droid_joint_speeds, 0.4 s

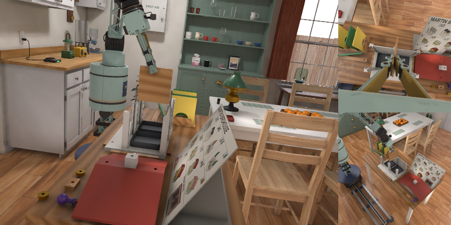R joints 73 44 74 28 58 -86, 447 -881 343, 42 0 -91, -1 -100 0, 5. Torso joints 163. Base. Camera 594 -2062 496, -4 96 -28, 99 8 11

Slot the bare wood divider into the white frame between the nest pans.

[0.00, 0.06, 0.07, 0.04, -0.12, -0.08, 1.00, 0.000, 0.000, 0.000, 0.000]
